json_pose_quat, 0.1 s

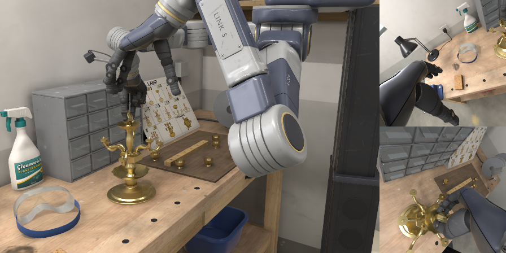R 532 31 257, -4 17 -99, 22 -96 -17, 19, tips 19 30 124, 23 62 125, 6 64 125, -11 43 56, -22 42 51. L 322 374 413, 0 0 -100, -100 0 0, 96, tips 15 12 123, 21 -106 124, 4 -106 125, -13 -107 122, -28 -104 102. Base. Camera 47 1016 536, 27 -92 -28, -96 -28 0
{"right": {"position": [0.532, 0.031, 0.257], "rotation": [0.084, -0.990, -0.113, 0.008], "gripper": 0.019, "thumb": [0.019, 0.030, 0.124], "index": [0.023, 0.062, 0.125], "middle": [0.006, 0.064, 0.125], "ring": [-0.011, 0.043, 0.056], "little": [-0.022, 0.042, 0.051]}, "left": {"position": [0.322, 0.374, 0.413], "rotation": [0.002, 0.707, -0.707, 0.000], "gripper": 0.096, "thumb": [0.015, 0.012, 0.123], "index": [0.021, -0.106, 0.124], "middle": [0.004, -0.106, 0.125], "ring": [-0.013, -0.107, 0.122], "little": [-0.028, -0.104, 0.102]}, "base": [0.000, 0.000, 0.000]}

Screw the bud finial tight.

{"right": {"position": [0.530, 0.031, 0.256], "rotation": [0.088, -0.995, -0.043, 0.008], "gripper": 0.000, "thumb": [0.026, 0.064, 0.108], "index": [0.020, 0.045, 0.118], "middle": [0.006, 0.048, 0.117]}, "left": {"rotation": [0.001, 0.707, -0.707, 0.000]}, "base": [0.000, 0.000, -0.001]}
